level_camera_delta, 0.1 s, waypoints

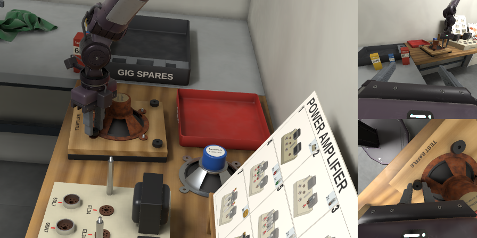R -135 780 1168, 0 100 0, 59 0 80, 24. L -502 678 1590, 93 15 -34, -35 8 -93, 110. Base. Camera 840, 5 53 84, 100 -10 0

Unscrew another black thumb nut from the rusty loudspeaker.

R500500500500501500506 L500500501500500500500 B500500500
